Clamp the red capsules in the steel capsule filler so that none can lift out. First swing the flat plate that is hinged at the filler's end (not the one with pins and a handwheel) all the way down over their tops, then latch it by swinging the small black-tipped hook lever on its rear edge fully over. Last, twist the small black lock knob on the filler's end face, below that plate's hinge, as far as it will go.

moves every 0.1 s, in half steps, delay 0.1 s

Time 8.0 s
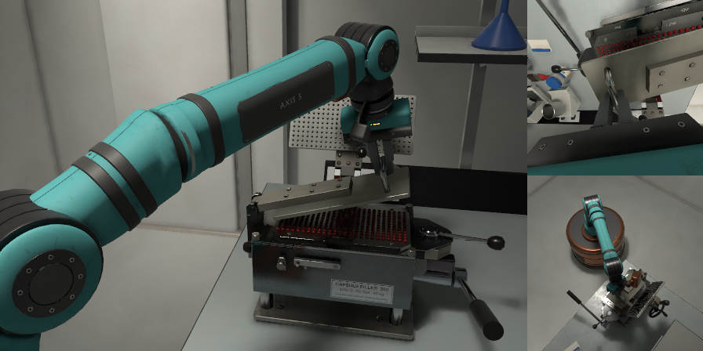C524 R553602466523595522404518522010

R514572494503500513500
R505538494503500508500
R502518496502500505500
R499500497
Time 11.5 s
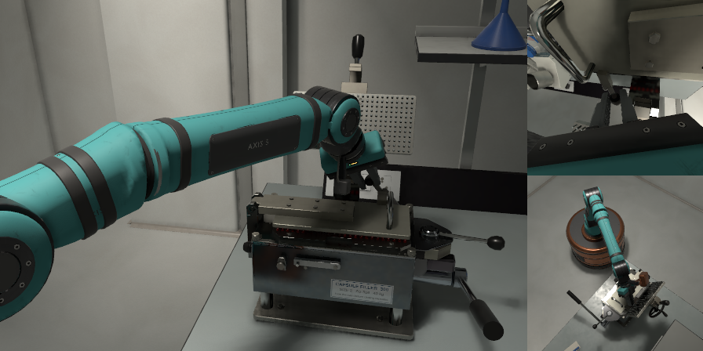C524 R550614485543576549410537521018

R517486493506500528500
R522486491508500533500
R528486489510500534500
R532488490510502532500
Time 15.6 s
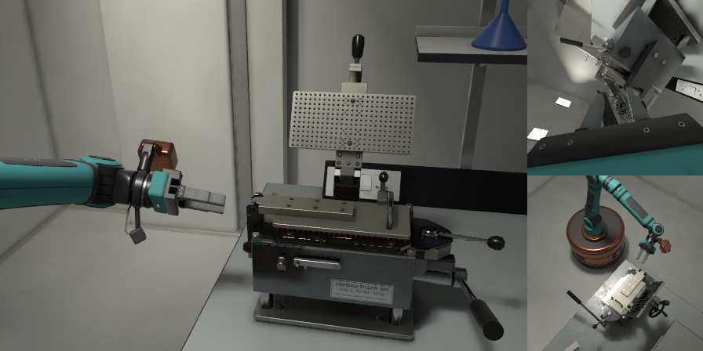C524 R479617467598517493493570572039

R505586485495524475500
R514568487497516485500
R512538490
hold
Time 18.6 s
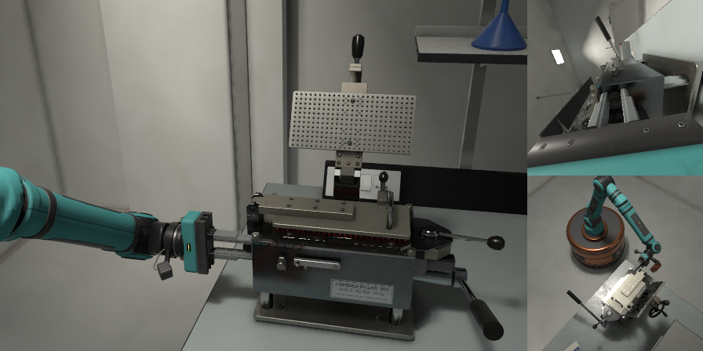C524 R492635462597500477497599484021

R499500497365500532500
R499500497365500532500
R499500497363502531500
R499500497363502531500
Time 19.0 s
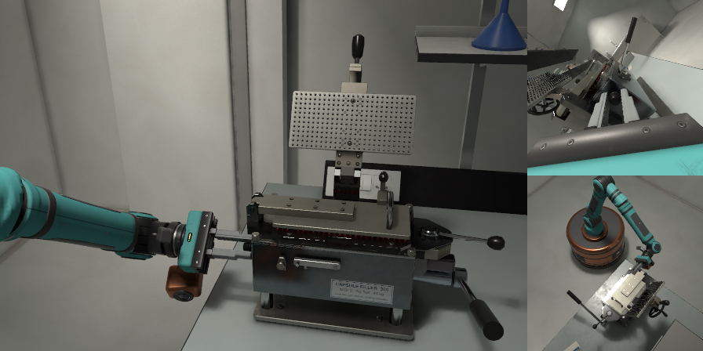C524 R492635462597500478482556419021

R499500497363502531500
R499500497365502532500
R499500497365502532500
R498500495367502531500
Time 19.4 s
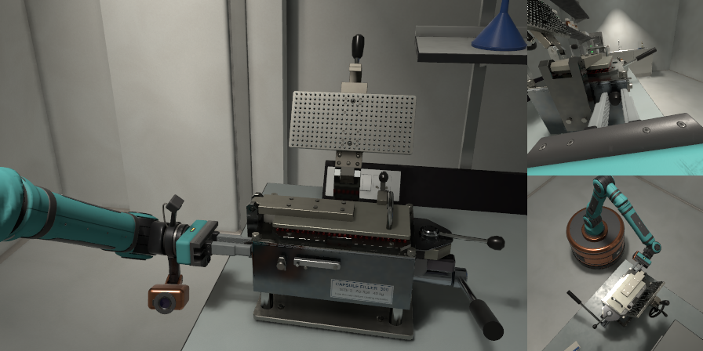C524 R492635462598499478478477405021

R498500495385502527500
R498500495410502522500
R498500495444502512500
R498500495472502506500
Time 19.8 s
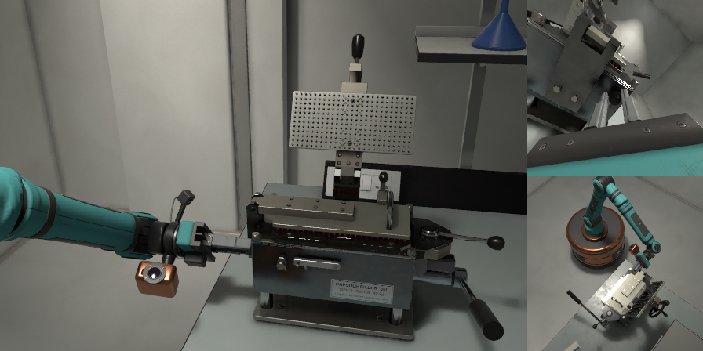C524 R492635462598500478486423438022

hold
hold
hold
R499498497497500501518
hold
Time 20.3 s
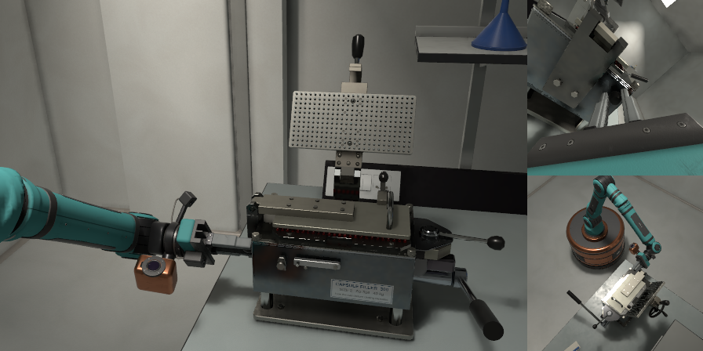C524 R492635462597499477486419443022

hold
hold
R491496500
R477496502
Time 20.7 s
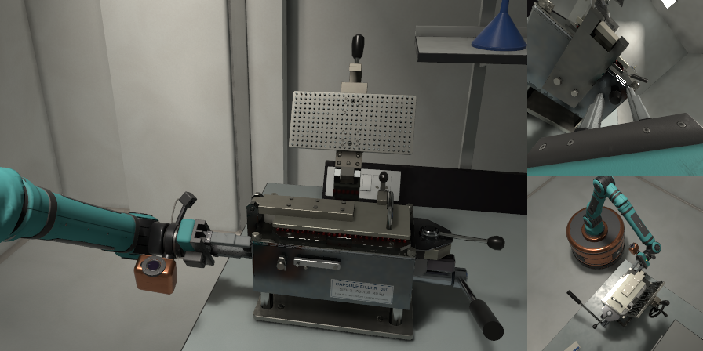C524 R492635462597499477487418444040

R452490507502500501511
R426480514
R410464519500500500540
R409446521500500500540
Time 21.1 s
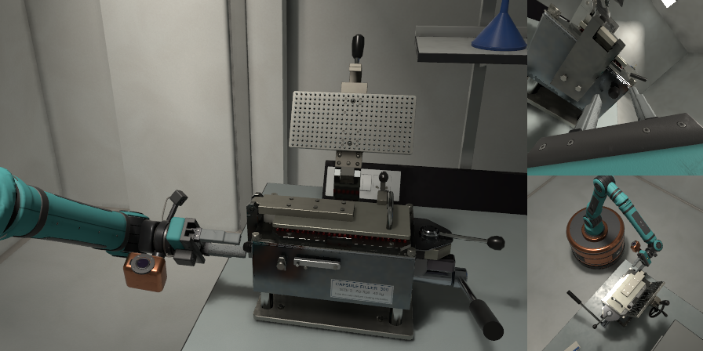C524 R486634463597500477487418444051

R425438516500500500538
R446442509
R469458504
R486476502
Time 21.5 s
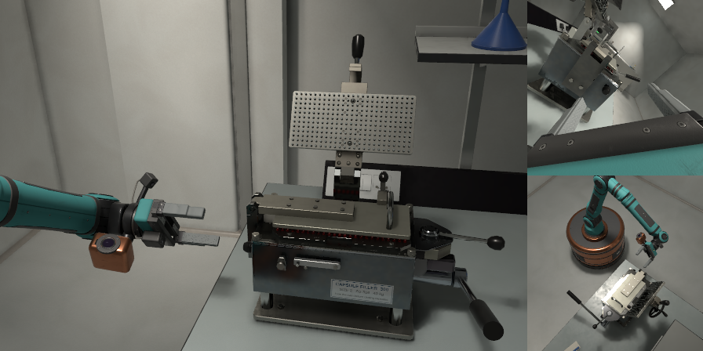C524 R472626467597500477487418444110

hold
hold
hold
hold
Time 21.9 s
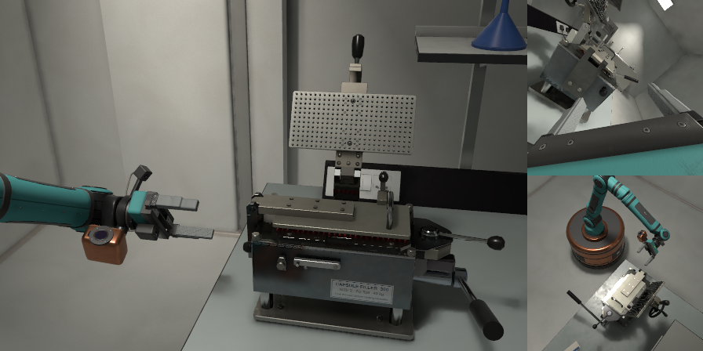C524 R471623467597500477487418444110

R499496497
hold
hold
hold
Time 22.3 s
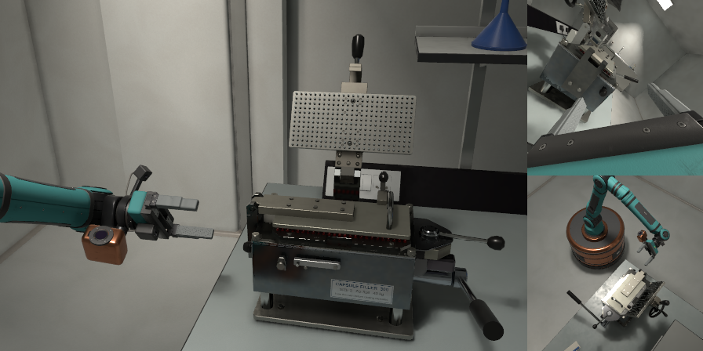C524 R471623467597500477487418444110

hold
hold
hold
hold
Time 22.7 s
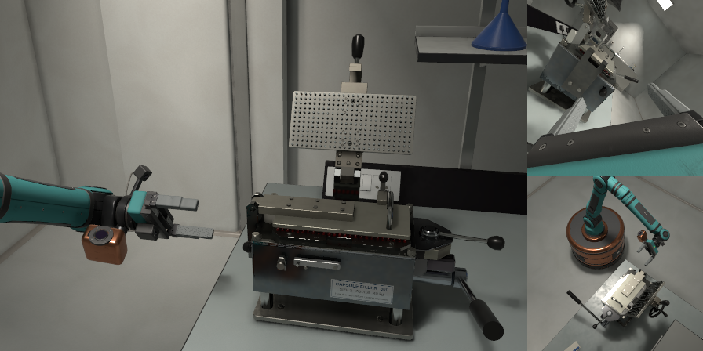C524 R470623467597500477487418444110

done
